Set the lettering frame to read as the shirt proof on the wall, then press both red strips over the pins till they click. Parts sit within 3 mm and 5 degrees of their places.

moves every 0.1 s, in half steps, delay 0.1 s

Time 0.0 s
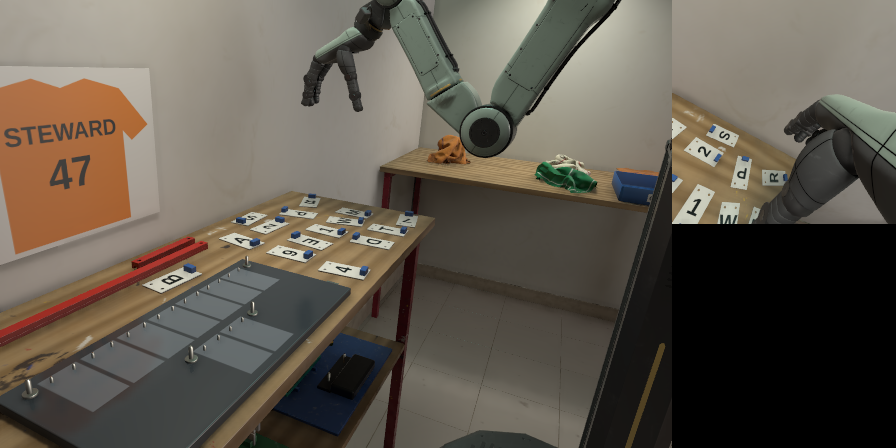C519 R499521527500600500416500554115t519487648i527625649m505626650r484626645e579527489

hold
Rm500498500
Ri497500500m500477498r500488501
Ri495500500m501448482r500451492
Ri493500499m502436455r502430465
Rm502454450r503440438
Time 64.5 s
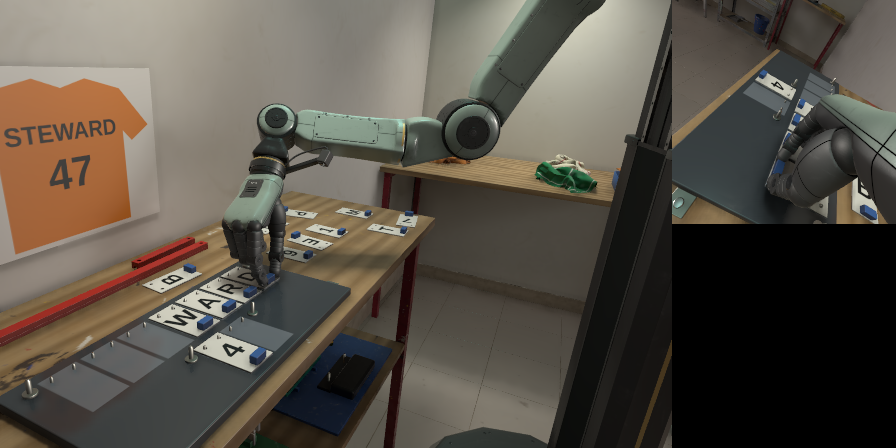C519 R476585434516598493457501410009t520537649i521577650m508553577r486549572e561524467

Rt500495500i499505500
Rt499494500m500498504r500500504
Rm500498505r501499506
Rm500497506r501500506
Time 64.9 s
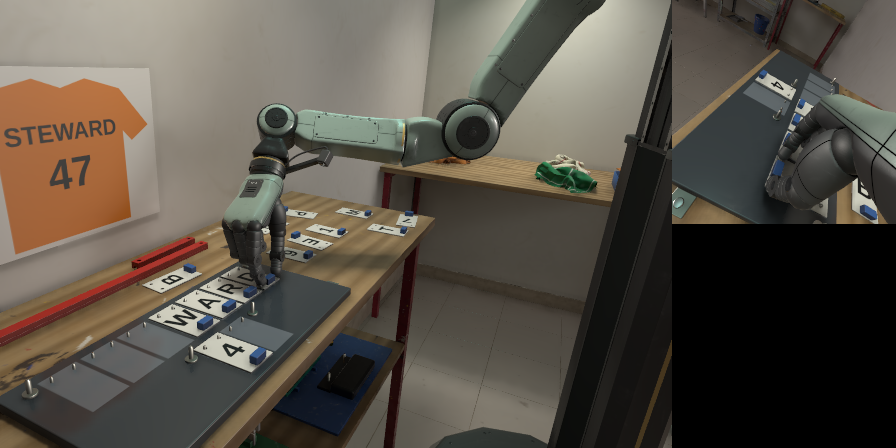C519 R476585434516598493457501410015t520533649i521581650m508553578r486549573e561524467

Rm500501507
Rm500501506r500500502
R500498500
Rm500501502r500500501
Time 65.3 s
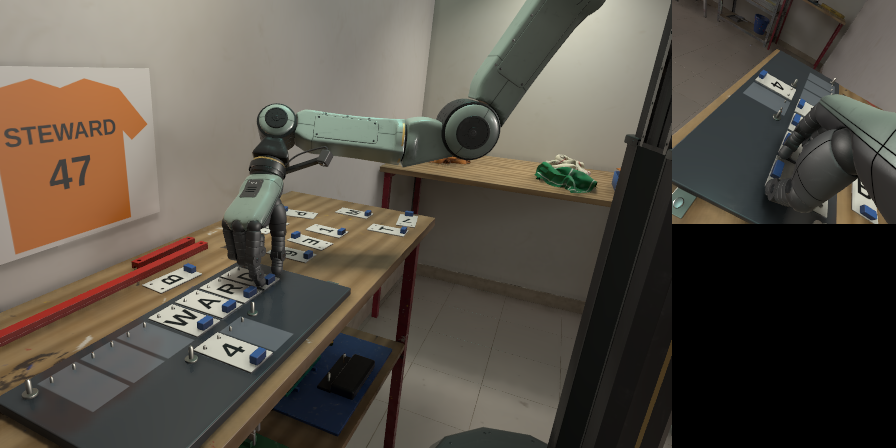C519 R476585434516598493457501410017t519531649i520582650m508552587r487549579e561524467

R500494500m500501502
R500488500
R500480500
R500472500
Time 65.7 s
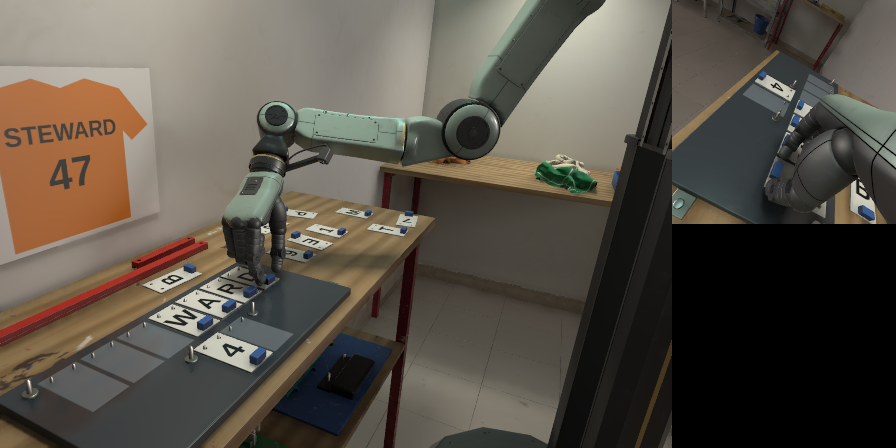C519 R476583434516598493457501410018t519530649i520582650m508553589r487549579e561525467

R504468507
R510466520
R520476541498502501500
R530488566499504503500
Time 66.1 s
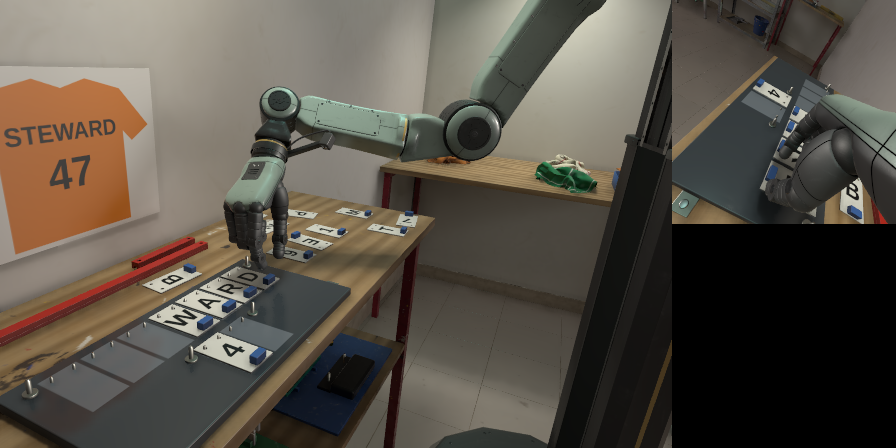C519 R477577436516598493457501410018t519530649i520582650m508553590r487549579e562525467

R539498591501504502500
R544500609501504502500
R545502618501506502500
R544502620503506501500
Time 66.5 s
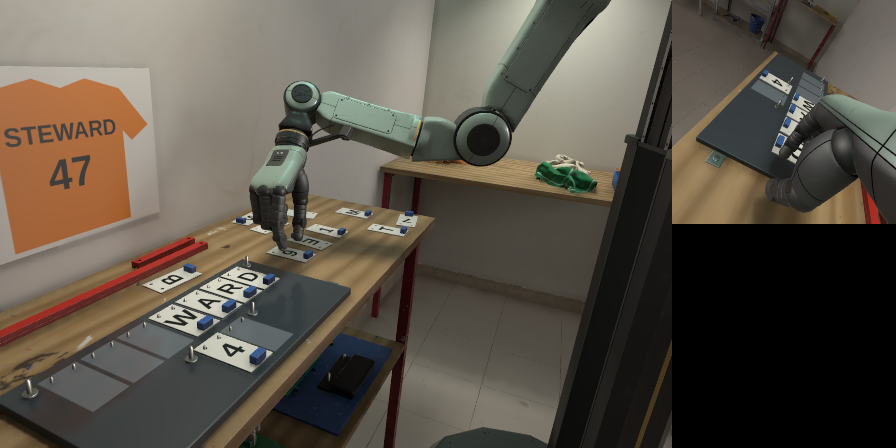C519 R485575455513599492454499411018t519530649i520582650m508553590r487549579e571529473

R543502621504506502500
R538500622504506502500
R538500622503504501500
R539500623503504501500
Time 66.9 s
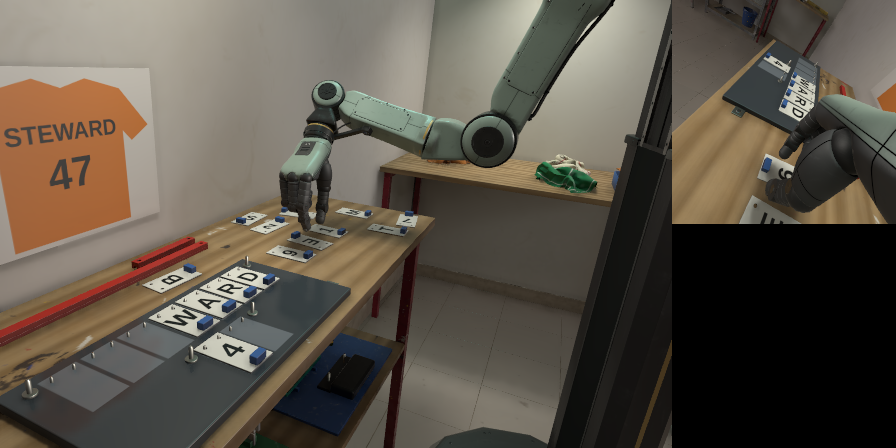C519 R494575481510599492449499414018t519530649i520582650m508553590r487549579e577530480

R539502623505506501500
R539500623505506501500
R541500622504506502500
R543500621503506501500
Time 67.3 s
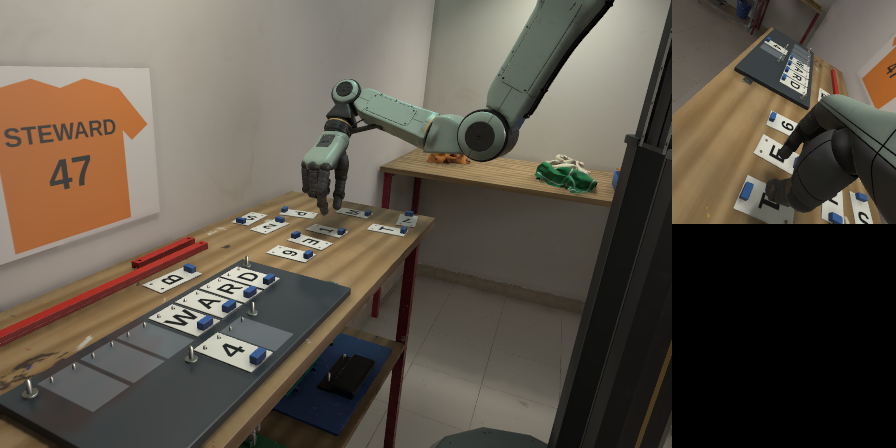C519 R503575508508599494446499416018t519530649i520582650m508553590r487549579e578529489

R547500621504506502500
R551500619504504502500
R554500617505506501500
R557500615505506501500
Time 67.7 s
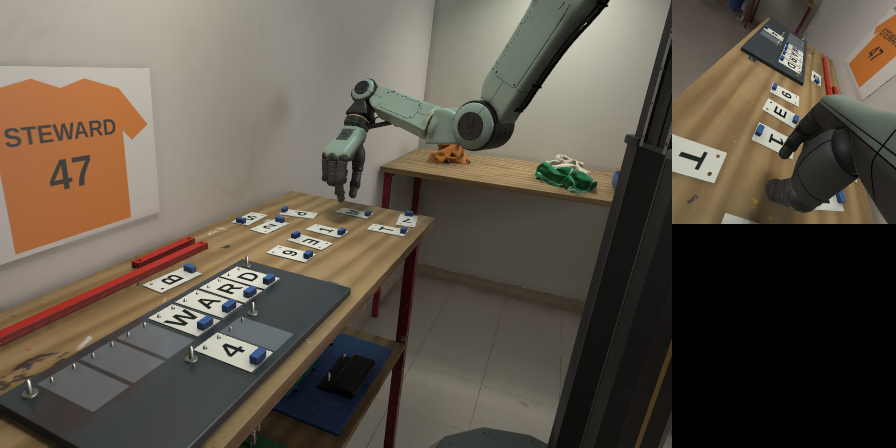C519 R513575534505600494442498418018t519530649i520582650m508553590r487549579e579525500

R564500613503506501500
R569500610503506501500
R575500605505506501500
R580500601505506501500
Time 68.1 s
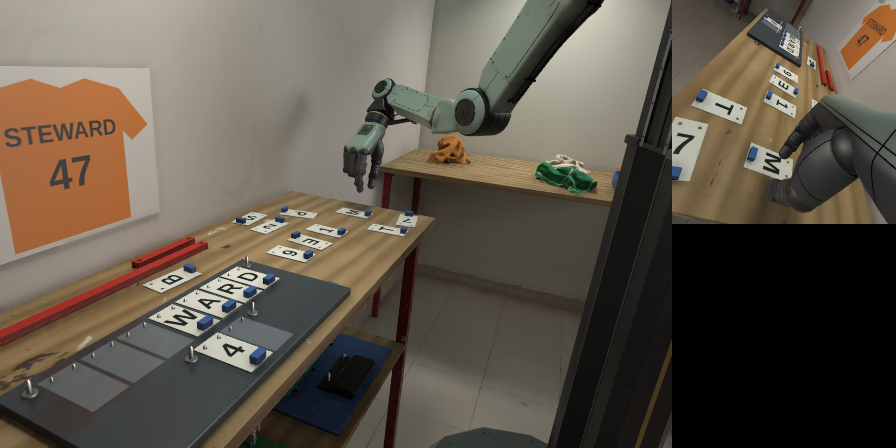C519 R527576559503600496438499421018t519530649i520582650m508553590r487549579e581520514

R586498596504506502500
R591498590504506502500
R590500579
R584500566504504500500
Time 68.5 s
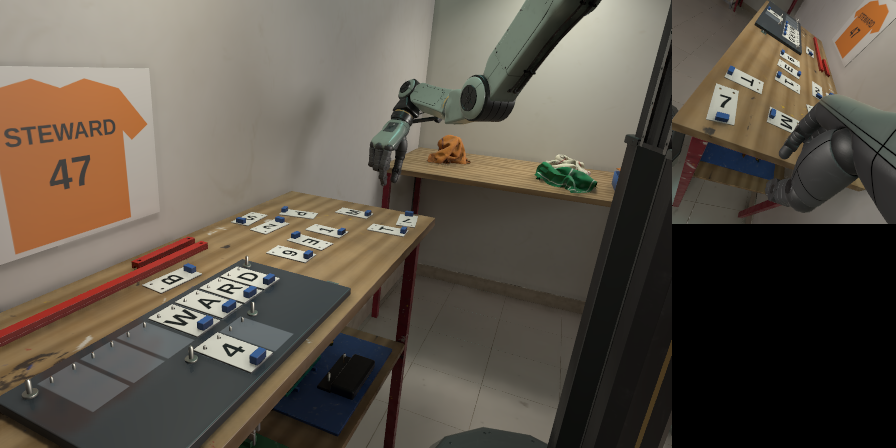C519 R545576580501600498435499424018t519530649i520582650m508553590r487549579e588513527

R568500548504504500500
R545500529
R523498514
hold
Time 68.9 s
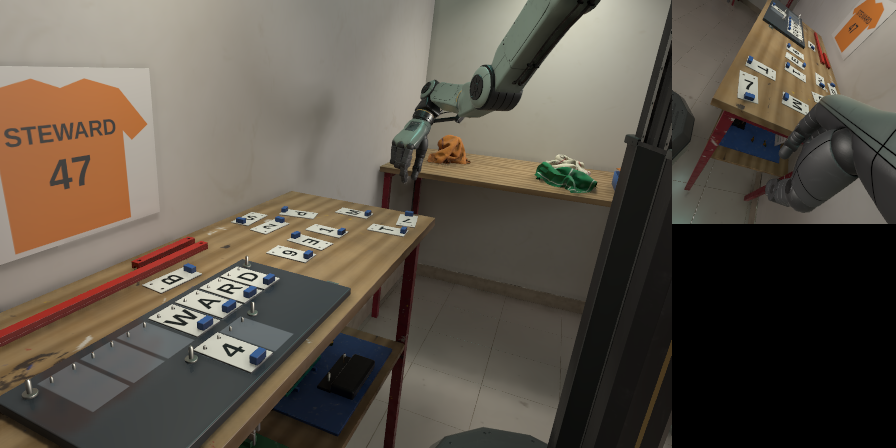C519 R560576592500600500433499426018t519530649i520582650m508553590r487549579e594508534

R500500500
R500500500500500500500
R500500500
hold
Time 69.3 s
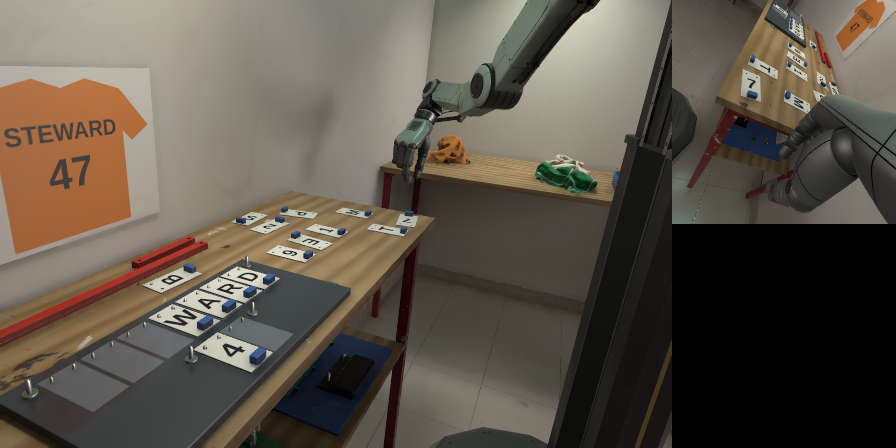C519 R561576592500600500433500426018t519530649i520582650m508553590r487549579e594508535

B498500503
B493500511
B486500522
R501498497 B478499533
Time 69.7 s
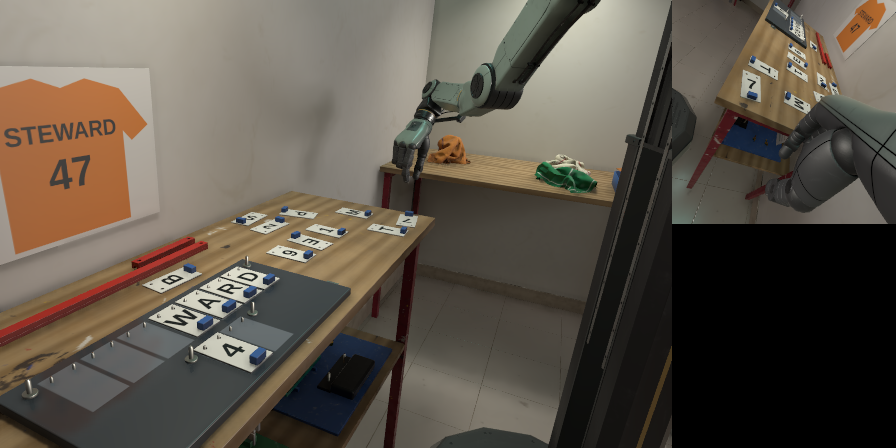C519 R561576591500600500434500425018t519530649i520582650m508553590r487549579e595508534

B471499543
R501498497 B466499549
B463498555
B460498560
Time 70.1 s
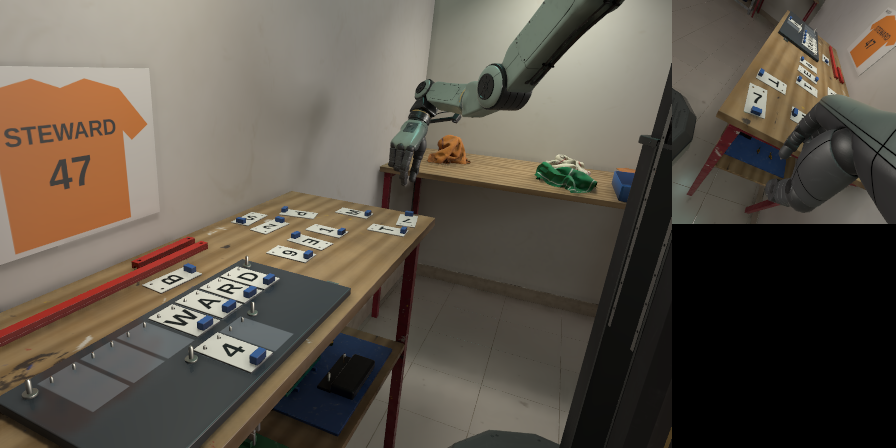C519 R557575580500600500444500417018t519530649i520582650m508553590r487549579e598508528

B459498561
B459498560
B461498558
B465498552
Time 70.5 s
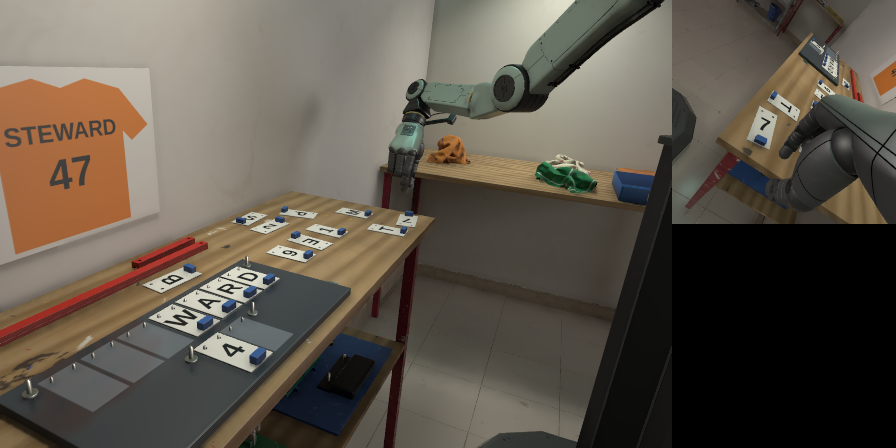C519 R554575563500600500460500408018t519530649i520582650m508553590r487549579e604508520

B470498545
B476499536
B483499525
B490499514
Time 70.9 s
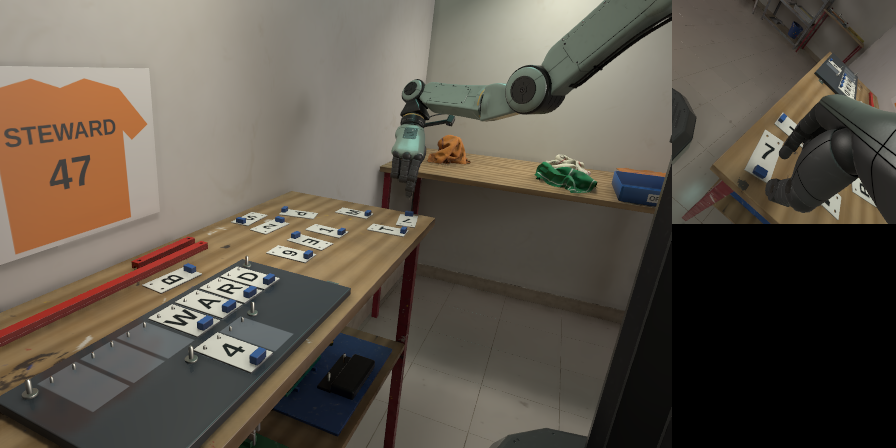C519 R554575550500600500473500404018t519530649i520582650m508553590r487549579e609508514

R501500502
hold
hold
hold
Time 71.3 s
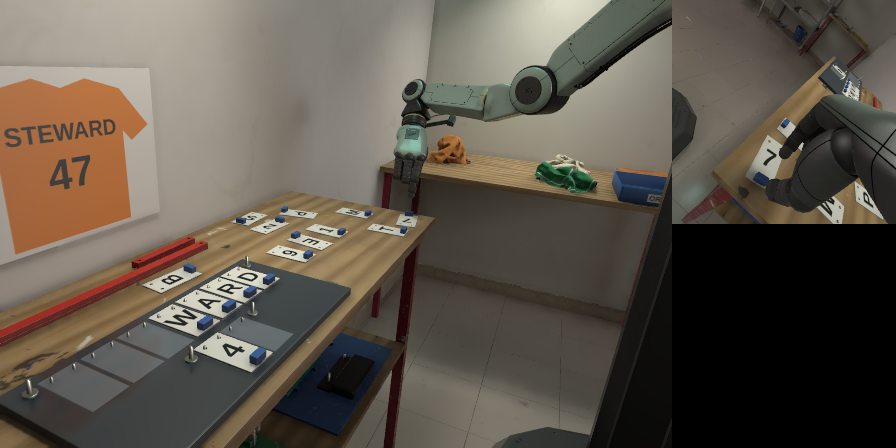C519 R555575549500600500476500403018t519530649i520582650m508553590r487549579e611508514

hold
hold
Rt500498500i499502500
Rt500497500
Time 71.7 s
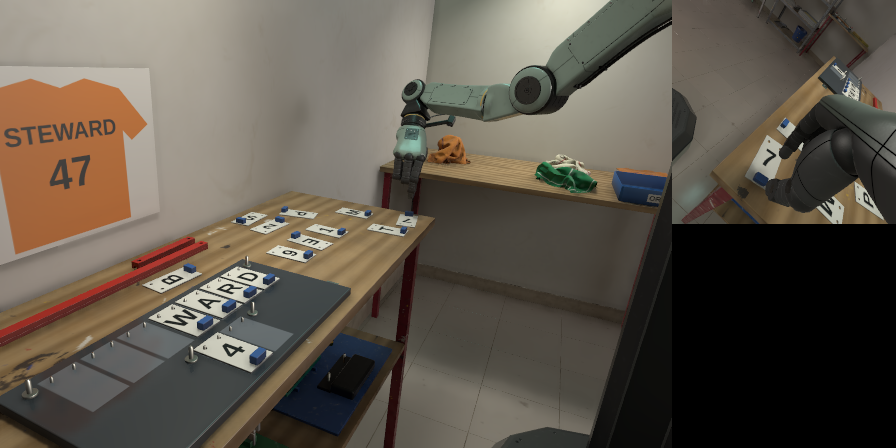C519 R555575549500600500476500403018t519530649i520582650m508553590r487549579e611508514

hold
hold
hold
hold
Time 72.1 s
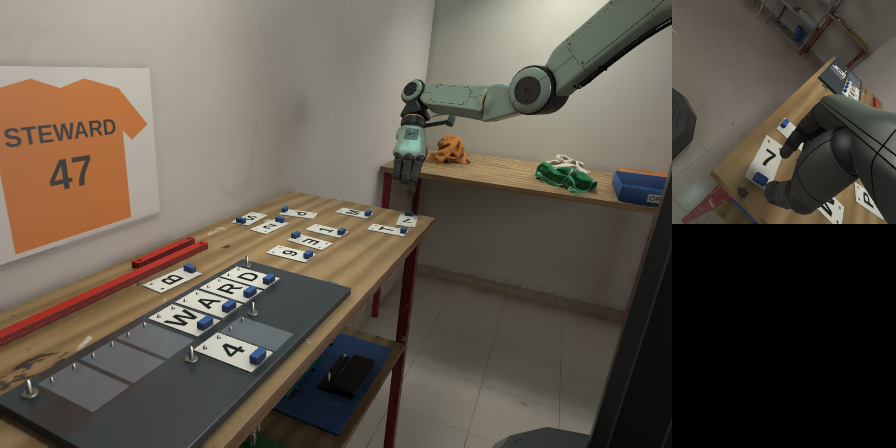C519 R554575548500600500476500403022t519528649i520584650m508553590r487549579e611508514

hold
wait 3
R501518497t500504500i500495500
R501536497500502500500t500506500i501493500
R499548498t500506500i501493500
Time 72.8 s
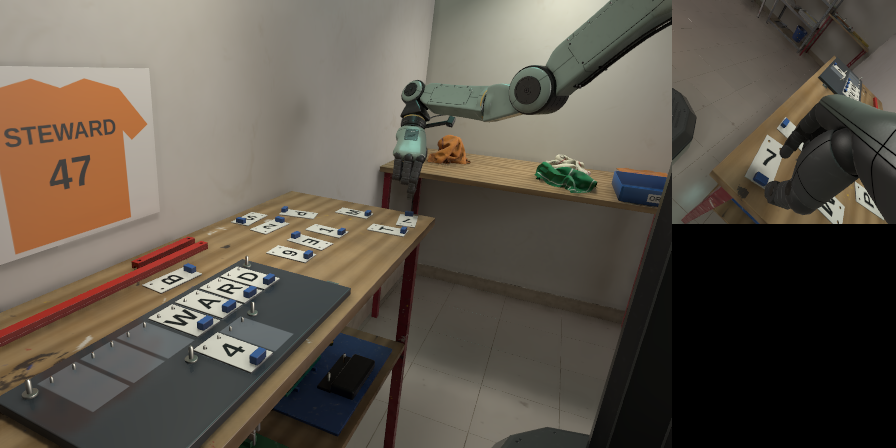C519 R555577548500600500476500403021t519528649i520583651m508553590r487549579e611508514

R497550499t500505500i501493500
R500538500t500505500i501493500
R500524500t500504500i501493500
R500512500t500505500i501493500
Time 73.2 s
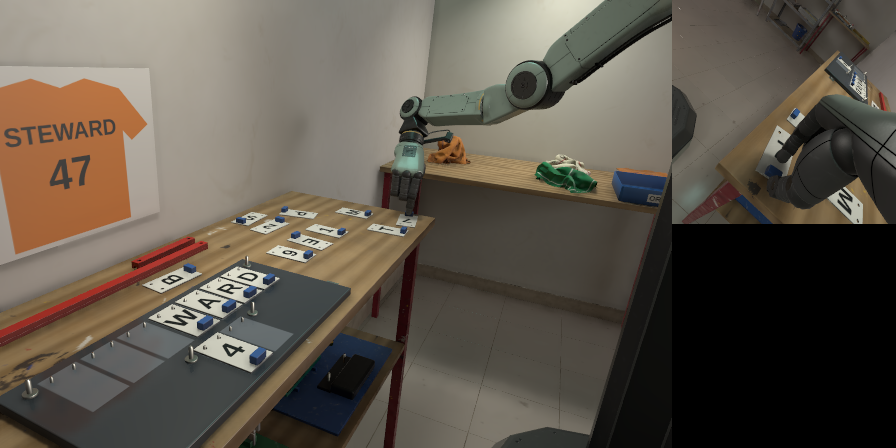C519 R554588548500600500475500403007t519536649i521573651m508553590r487549579e609505516

R500506500t500505500i501493500
Rt500505500i501493500
Rt500502499i500496498
Rt501507498i501492497m500500498r500500499
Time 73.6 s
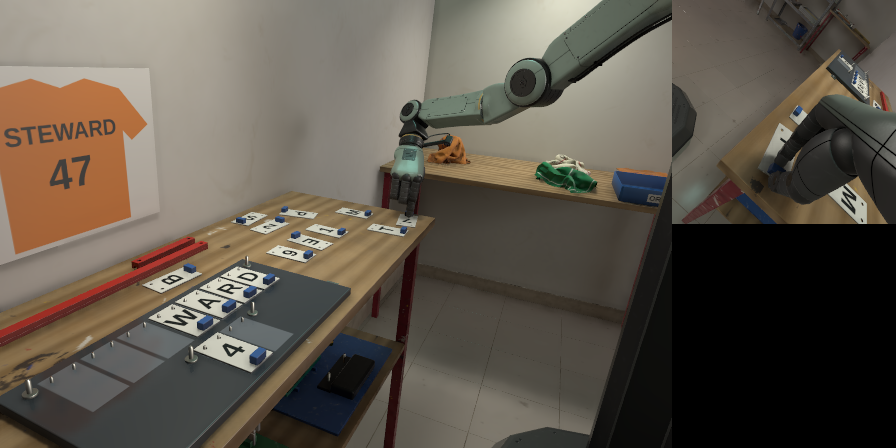C519 R554589548500600500475500403002t519539649i522567651m508553590r487549579e608504516

Rt501512496i502488495m500499496r500500496
Rt501514496i502487495
Rt501514496i502487495m500500496r500500496
Rm500500496r500500497
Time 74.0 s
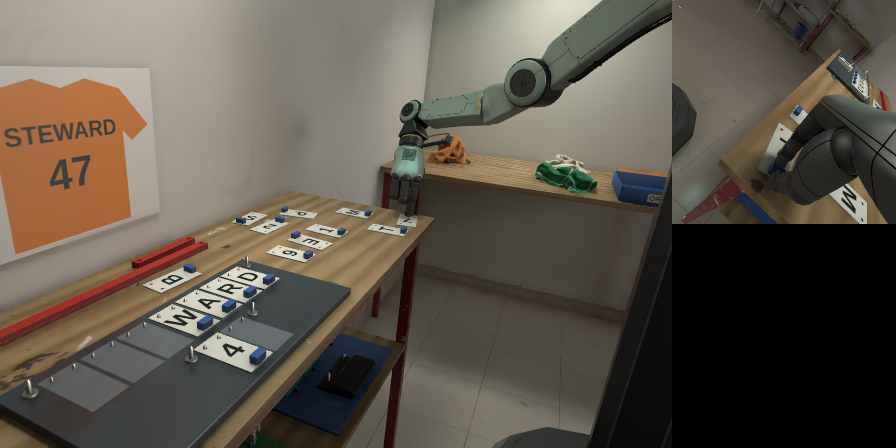C519 R554589548500600500475500403000t519540649i522566650m508552586r487549576e608504516

R500496500m500500496r500500497
R500490500i502487496m500500496r500500497
R500478500m500500496r500501497
R499468498
